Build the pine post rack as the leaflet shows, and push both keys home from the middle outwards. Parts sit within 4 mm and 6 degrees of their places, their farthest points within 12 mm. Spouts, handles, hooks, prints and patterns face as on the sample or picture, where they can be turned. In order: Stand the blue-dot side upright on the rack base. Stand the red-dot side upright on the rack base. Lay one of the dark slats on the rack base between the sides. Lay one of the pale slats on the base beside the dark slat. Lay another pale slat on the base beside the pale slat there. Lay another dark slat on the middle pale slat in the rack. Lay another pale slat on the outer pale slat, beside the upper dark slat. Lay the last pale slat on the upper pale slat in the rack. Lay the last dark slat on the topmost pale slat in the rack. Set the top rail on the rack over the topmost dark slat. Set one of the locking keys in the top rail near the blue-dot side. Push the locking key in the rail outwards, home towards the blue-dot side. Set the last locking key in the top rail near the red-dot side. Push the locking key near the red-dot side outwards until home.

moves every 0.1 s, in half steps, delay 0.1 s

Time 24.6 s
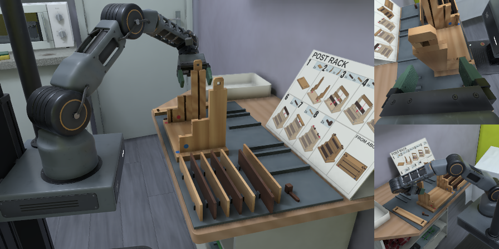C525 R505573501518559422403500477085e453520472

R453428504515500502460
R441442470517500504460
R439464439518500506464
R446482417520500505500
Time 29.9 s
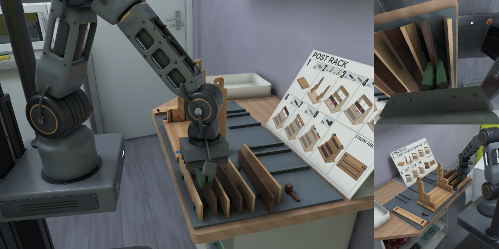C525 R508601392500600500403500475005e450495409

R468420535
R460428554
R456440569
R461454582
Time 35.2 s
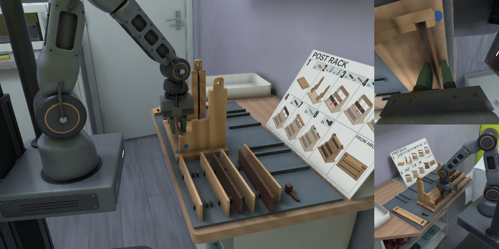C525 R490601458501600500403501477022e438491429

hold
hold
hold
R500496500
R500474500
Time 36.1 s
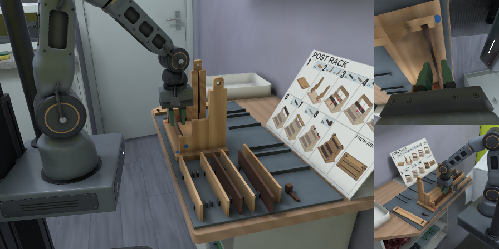C525 R489592455501600500403501477022e431489424

R489478402
R501488392
R511494390498498500500
R522500391
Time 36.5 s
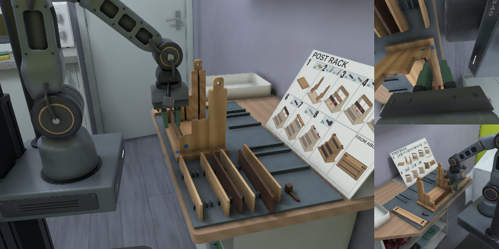C525 R487586435501600501403501477022e419488418

R531504393
R535510394
R537516396
R536526400
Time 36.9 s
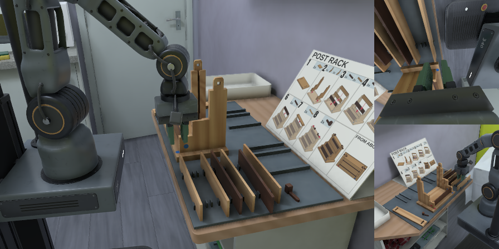C525 R493587411501600501403501476022e424488418

R533534405
R524540432498498500500
R512540466
R505528486
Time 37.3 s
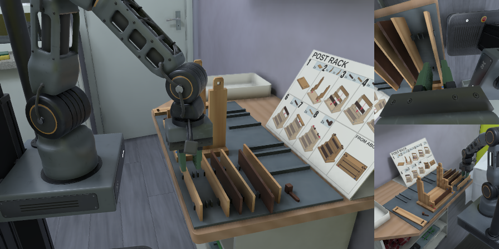C525 R500593392500600501403501476022e437490413

R502514493
hold
hold
hold
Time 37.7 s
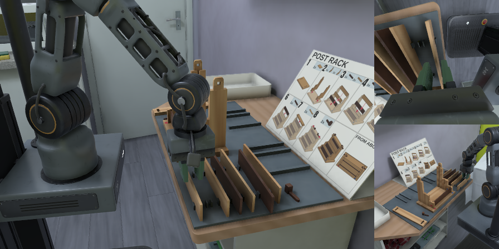C525 R501597390500600500403500475022e441491411

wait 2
R500516500
R500534500
R500538500
R498532500
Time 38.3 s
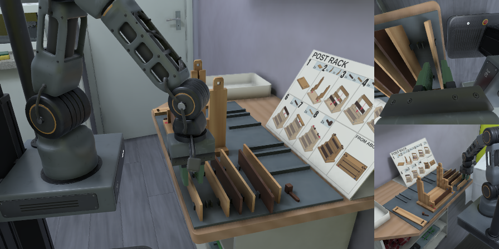C525 R501601390500600500403500475022e443492410

R498518500
hold
hold
R500500500500502500478
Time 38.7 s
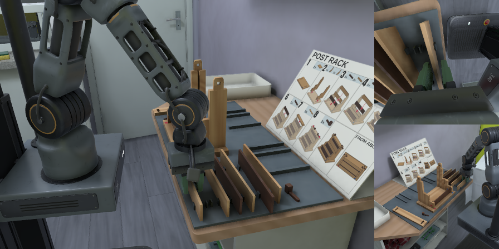C525 R500605390500600500403500475022e446493409

hold
hold
hold
hold
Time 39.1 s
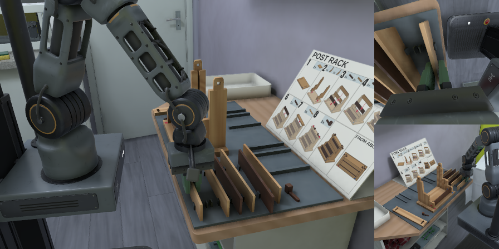C525 R500605390500600500403500476008e446493409

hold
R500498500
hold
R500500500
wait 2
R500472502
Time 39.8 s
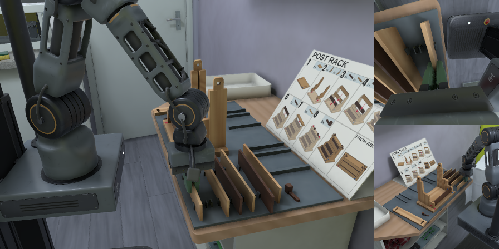C525 R501605391500600500403500476005e446493409

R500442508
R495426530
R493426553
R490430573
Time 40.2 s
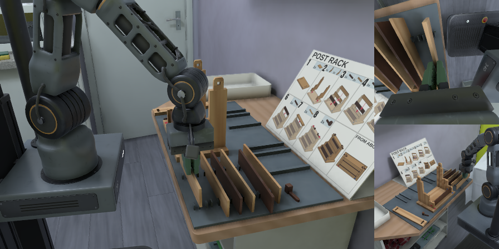C525 R500593395501600500403501476006e438491413

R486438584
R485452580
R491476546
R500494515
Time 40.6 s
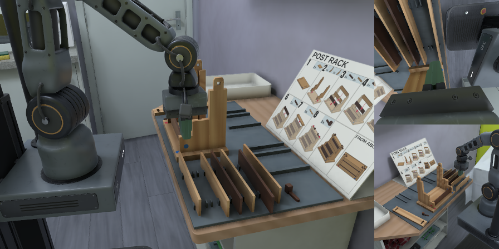C525 R497581412501600499403501476000e425488418

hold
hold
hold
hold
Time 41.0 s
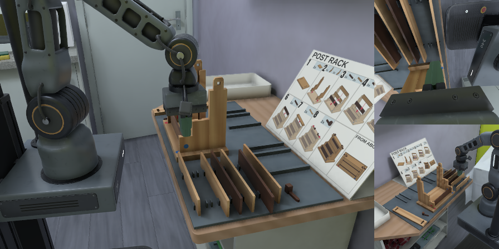C525 R497580412500600500403500476000e424488418

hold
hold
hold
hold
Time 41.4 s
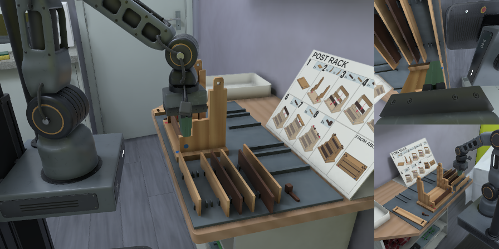C525 R497580412500600500403500476000e424488418

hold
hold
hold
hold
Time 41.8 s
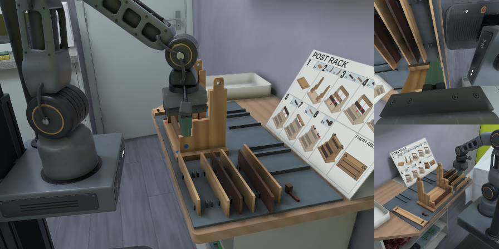C525 R497580412500600500403500476000e424488418

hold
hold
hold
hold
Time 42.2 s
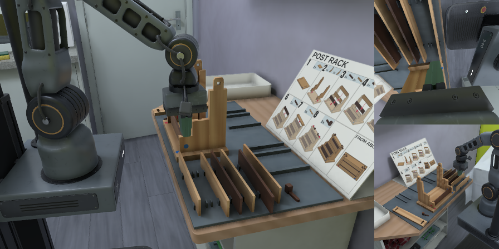C525 R497580412500600500403500476000e424488418

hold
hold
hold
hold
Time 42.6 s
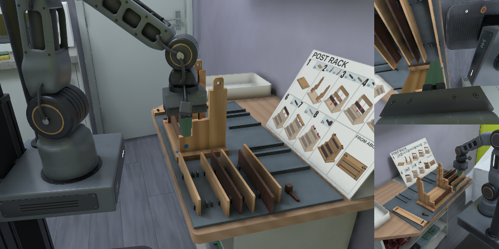C525 R497580412500600500403500476000e424488418

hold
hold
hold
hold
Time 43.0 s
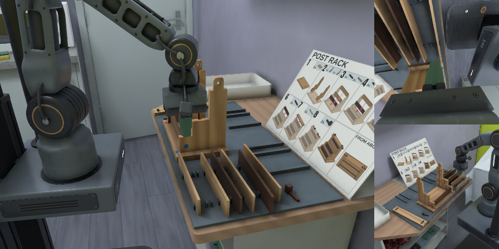C525 R497580412500600500403500476000e424488418

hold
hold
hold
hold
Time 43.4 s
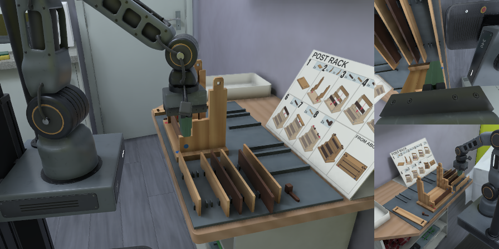C525 R497580412500600500403500476000e424488418

R503512470500500500522
R507526438
R511544423
R510556427500498498500
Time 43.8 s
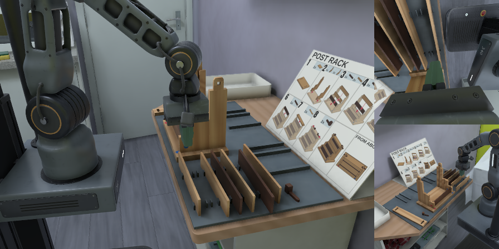C525 R498585403500600500403500476000e427488417

R506556451
R502546477
R500530494500500500500
R501514498
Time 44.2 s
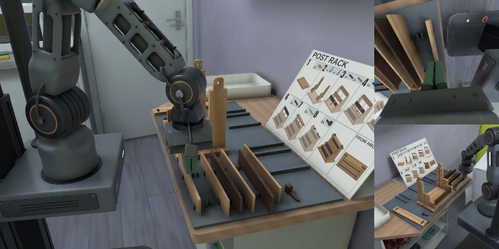C525 R499596394501600500403501475006e438490413

hold
hold
hold
hold
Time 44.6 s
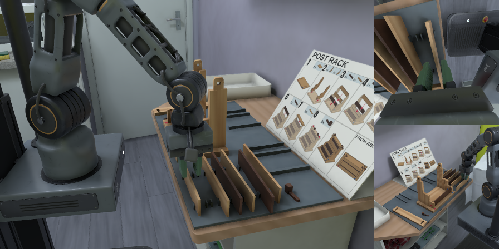C525 R500597394501600501403501476022e439491412

hold
hold
hold
hold
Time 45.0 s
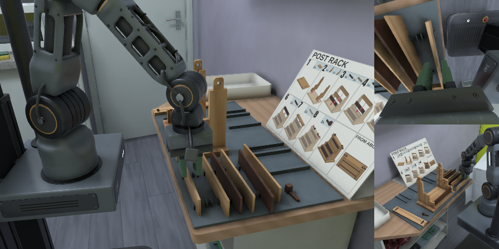C525 R500597394501600501403501476022e439491412

hold
hold
hold
hold
